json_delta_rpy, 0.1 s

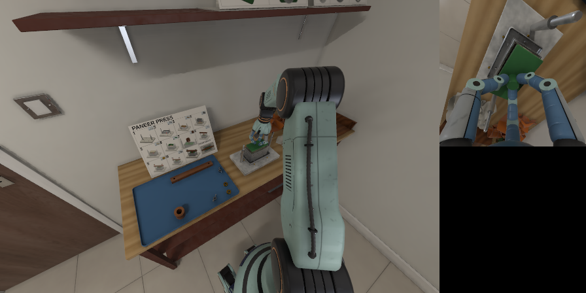R 450 -317 140, 1 0 -100, 100 1 1, 16, tips 0 -16 146, 14 8 146, -14 8 147. Base. Camera 42 169 712, 61 -35 -71, -50 -86 0

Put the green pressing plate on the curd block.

{"arm": {"rotation": {"roll": -0.1, "pitch": -0.2, "yaw": 0.0}, "grip": 0.01}}
